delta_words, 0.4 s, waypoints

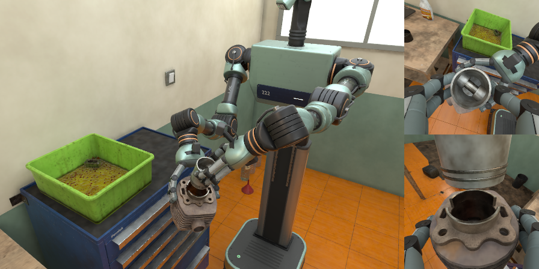R -13 508 617, 16 63 -76, -93 -15 -32, 111, tips 0 -62 147, 12 67 146, -12 67 147. L 13 394 582, -67 66 34, 32 -15 93, 45, tips 0 31 144, 12 -30 146, -12 -31 146. Camera 1651, 0 46 89, 100 -1 0

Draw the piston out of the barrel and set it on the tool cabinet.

R right 1 up 7 away 2 tipaway 0 close 15t500553495i500452500m500451500 L right 15 up 4 near 2 tipaway 4 ccw 2 tipright 1 close 15t500454477i500538483m500539484
